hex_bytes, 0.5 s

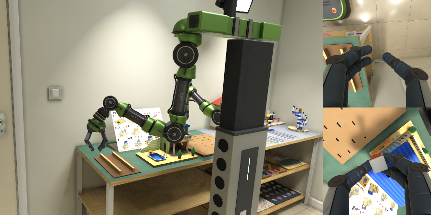R 196 421 1917, 11 99 -3, 1 -3 -100, 11, tips 0 -14 145, 12 16 147, -12 12 145. L -302 471 1295, 0 100 0, -91 0 -41, 18, tips 0 18 146, 12 -17 147, -12 -17 147. Base. Camera 680, 1 19 98, 100 -5 0

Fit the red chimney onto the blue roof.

5AF8A886F85B85853CFF5800800800800800800800800800801805803800800800DB3800800800800800800800800800800800800
